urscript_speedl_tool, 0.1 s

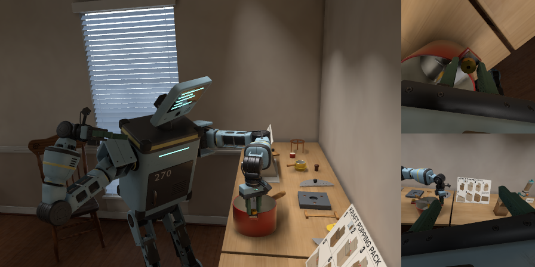R -329 313 1150, 96 7 -26, -22 -35 -91, 110. L 188 688 1218, 1 100 0, -94 1 -35, 36. Base. Camera 838, -1 27 96, 100 5 0

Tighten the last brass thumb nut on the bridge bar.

speedl(in_tool([0.000, 0.000, 0.000, 0.00, 0.00, 0.00]), a=5) # right
rq_move(0) # right
speedl(in_tool([0.001, 0.003, 0.003, 0.01, -0.01, -1.94]), a=5) # left
rq_move(172) # left
set_base([0.000, 0.000, 0.00])
